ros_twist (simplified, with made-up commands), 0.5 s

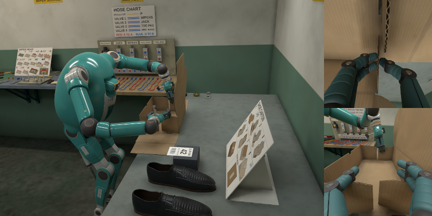R 491 -128 120, -3 100 -8, 100 4 9, 83, tips 0 -50 146, 12 49 147, -12 50 147. L 514 173 84, 30 -1 -95, 0 100 -1, 1, tips 0 10 145, 12 -9 147, -12 -8 145. Base. Camera 867 -1546 735, -23 90 -37, 97 23 -6

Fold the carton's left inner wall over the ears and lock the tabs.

right_twist: {linear: {x: 0.000, y: 0.000, z: 0.000}, angular: {x: 0.00, y: 0.00, z: 0.00}}
right_gripper: {position: 0.084}
right_thumb: {thumb_x: 0.000, thumb_y: 0.000, thumb_z: -0.002}
right_index: {index_x: 0.000, index_y: 0.000, index_z: 0.000}
right_middle: {middle_x: 0.000, middle_y: -0.002, middle_z: -0.001}
left_twist: {linear: {x: -0.027, y: 0.066, z: 0.118}, angular: {x: -0.43, y: 0.14, z: 0.05}}
left_gripper: {position: 0.029}
left_thumb: {thumb_x: 0.000, thumb_y: 0.030, thumb_z: 0.002}
left_index: {index_x: 0.000, index_y: -0.028, index_z: 0.000}
left_middle: {middle_x: 0.000, middle_y: -0.029, middle_z: 0.002}
cmd_vel: {linear: {x: 0.000, y: 0.000}, angular: {z: 0.000}}
